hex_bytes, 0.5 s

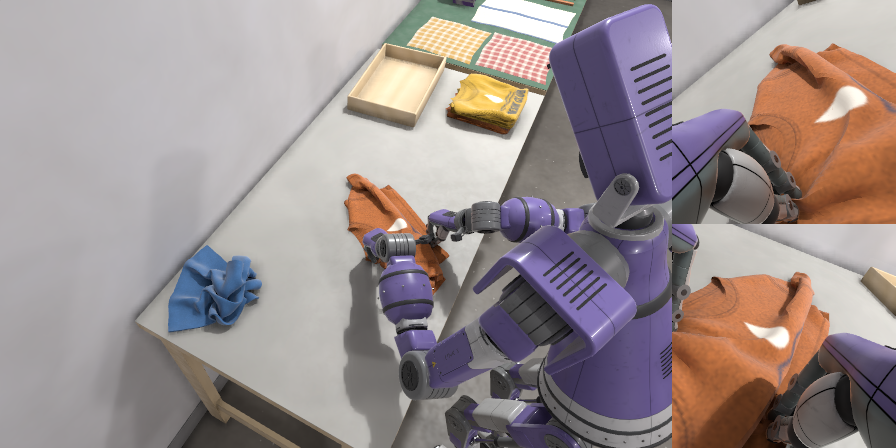R 270 1075 800, -12 99 -7, -52 -1 85, 0, tips 16 41 125, 22 53 127, 5 53 124, -13 47 122. L 124 1074 751, 12 99 7, 48 0 -87, 0, tips 13 -40 125, 22 -51 126, 4 -52 125, -13 -47 122. Base. Camera 1091, 0 78 63, 100 0 0

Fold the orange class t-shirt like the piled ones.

7EC82A77B7DE7D07DBFFF80080080080080080080080080080080080079980B6288707CF7D5FFF800800800800800800800800800800800800800800800
